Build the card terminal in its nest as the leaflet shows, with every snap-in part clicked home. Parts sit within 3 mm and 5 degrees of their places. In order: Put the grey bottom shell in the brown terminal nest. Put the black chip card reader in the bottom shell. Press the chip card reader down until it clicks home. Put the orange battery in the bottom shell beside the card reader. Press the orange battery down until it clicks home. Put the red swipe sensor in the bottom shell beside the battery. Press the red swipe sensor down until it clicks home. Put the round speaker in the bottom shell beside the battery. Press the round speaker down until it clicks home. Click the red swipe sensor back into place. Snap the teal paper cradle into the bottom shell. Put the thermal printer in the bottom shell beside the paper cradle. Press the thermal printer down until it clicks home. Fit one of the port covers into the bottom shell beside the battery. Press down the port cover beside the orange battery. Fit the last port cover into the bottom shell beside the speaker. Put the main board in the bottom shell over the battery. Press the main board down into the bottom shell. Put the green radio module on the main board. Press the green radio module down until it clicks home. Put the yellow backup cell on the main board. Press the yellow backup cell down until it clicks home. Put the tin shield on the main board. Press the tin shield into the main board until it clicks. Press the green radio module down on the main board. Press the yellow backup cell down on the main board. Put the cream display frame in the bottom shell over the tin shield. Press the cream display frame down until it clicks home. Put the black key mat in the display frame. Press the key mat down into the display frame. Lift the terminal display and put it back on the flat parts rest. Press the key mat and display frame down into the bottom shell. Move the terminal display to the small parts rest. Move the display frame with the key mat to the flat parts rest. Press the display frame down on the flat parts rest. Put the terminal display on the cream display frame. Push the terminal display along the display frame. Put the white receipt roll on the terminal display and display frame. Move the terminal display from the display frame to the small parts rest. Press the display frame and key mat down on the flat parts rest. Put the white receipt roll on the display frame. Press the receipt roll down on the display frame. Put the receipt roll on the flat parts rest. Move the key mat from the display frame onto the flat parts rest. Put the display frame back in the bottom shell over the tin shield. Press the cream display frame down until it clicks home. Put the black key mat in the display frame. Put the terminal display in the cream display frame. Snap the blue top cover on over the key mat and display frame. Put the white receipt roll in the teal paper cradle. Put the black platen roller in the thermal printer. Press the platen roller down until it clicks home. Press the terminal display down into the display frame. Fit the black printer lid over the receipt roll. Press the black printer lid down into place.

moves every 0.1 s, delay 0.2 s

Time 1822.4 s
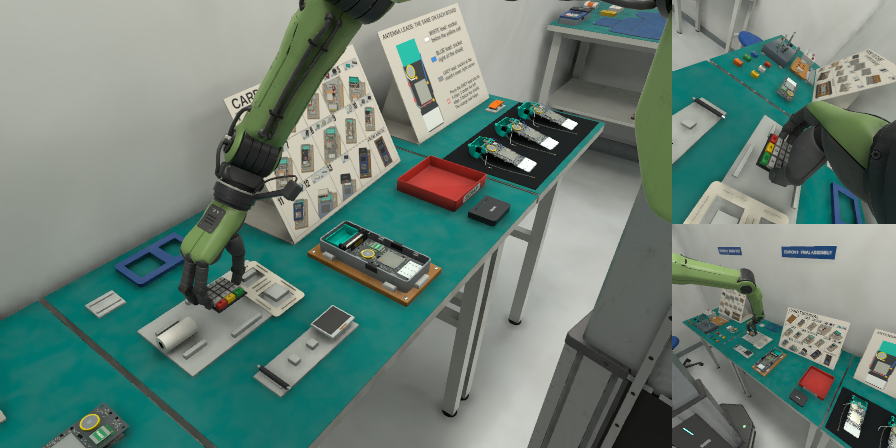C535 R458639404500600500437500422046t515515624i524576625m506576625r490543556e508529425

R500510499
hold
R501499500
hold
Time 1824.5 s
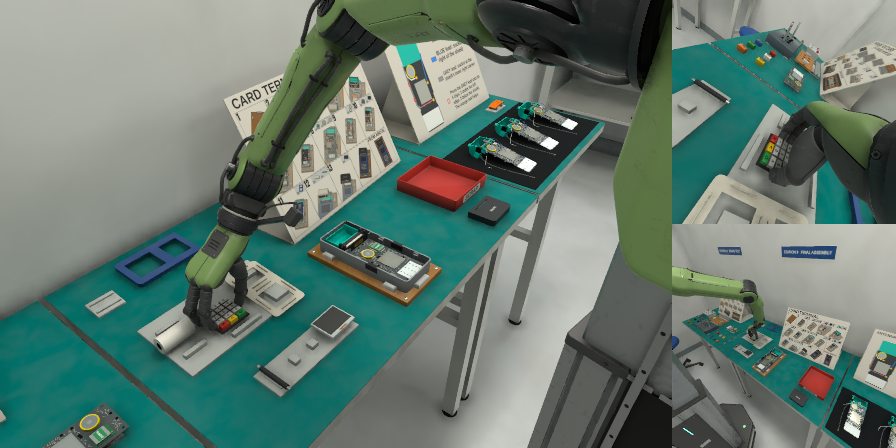C535 R458649404499600500437500422046t516515624i523576625m506576625r490543556e508540425

R500501499e498501500
R500503499
R500504500
R500503500
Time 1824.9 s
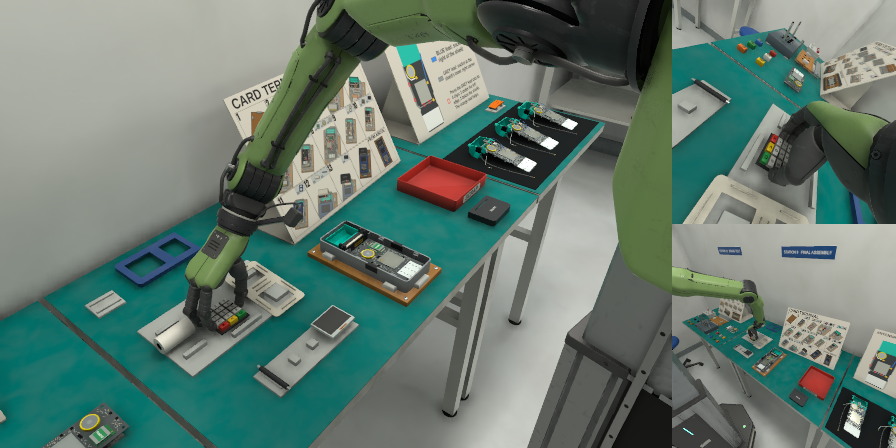C535 R458650404500600500437500422046t516515624i523576625m506576625r490543556e507540425

R500503500e499503500
R500500500t500511499i500495500
hold
hold
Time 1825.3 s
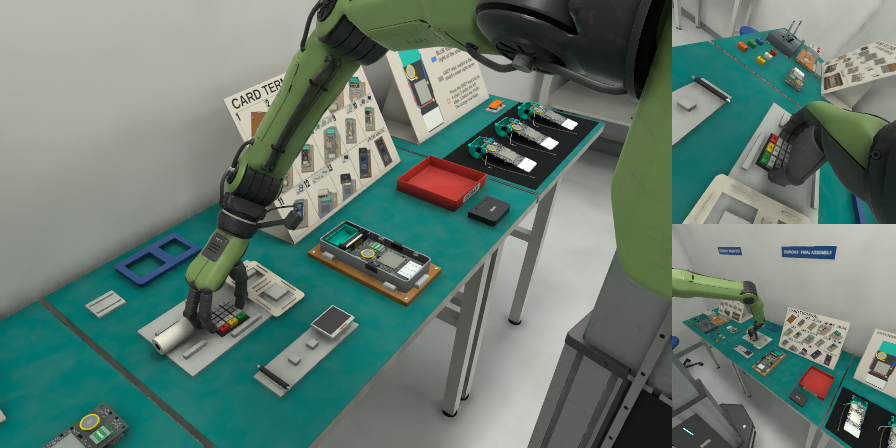C535 R458651404500600500437500422046t516515624i523576625m506576625r490543556e507541425

hold
hold
Rt499508499i500496500m500496500
Rt500503500i500499500m500499500
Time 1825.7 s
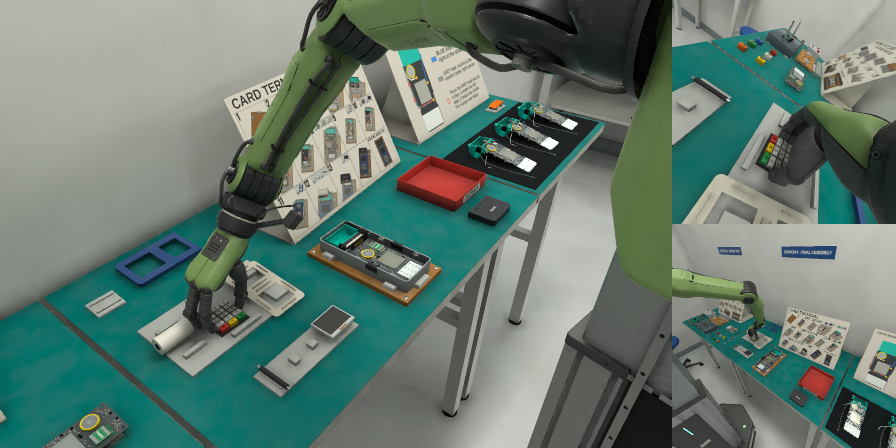C535 R458650404500600500437499422046t516515625i524576626m506576625r490543556e507541425

Rt500499500i500501500m500501500
R501500500t500498500i500502500m500502500
Rt500497500i500503500m500504500
Rt500496500i500504500m500505500
Rt500495500i500508500m500506500r500498504
Rt500495500i500508500r500497506
Rt499498499r500498507
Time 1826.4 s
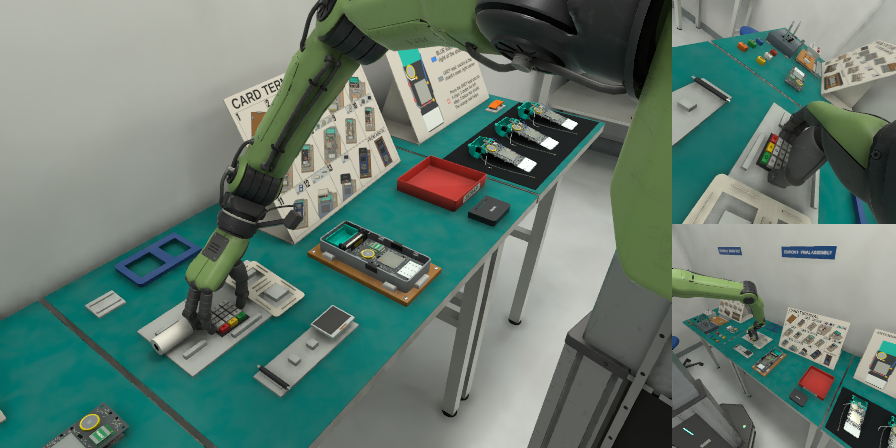C535 R458651404500600500437500422053t516512625i524579626m506580625r490543556e507541425

Rt499501500i500501500r500500506
Ri500498500r500500504
hold
hold
